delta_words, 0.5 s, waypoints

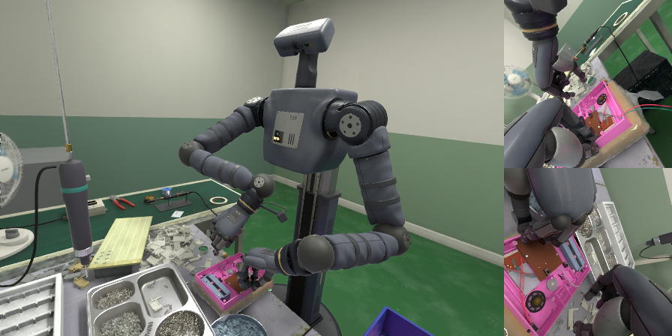R -62 416 604, -30 92 26, -59 4 -81, 19, tips 15 23 125, 15 71 125, 6 43 74, -10 40 66, -22 39 60. L 30 442 501, -28 96 7, 67 25 -70, 0, tips 15 -38 125, 21 -50 126, 4 -51 126, -13 -47 121, -28 -49 109. Camera 497, 2 26 97, 100 -6 0

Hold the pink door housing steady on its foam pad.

R down 1 away 25 tipnear 1 cw 34 tipleft 4 close 1t500499500i500500500m500500500l500500500 L right 0t501491497i500503499m500503499r500499501l500500500
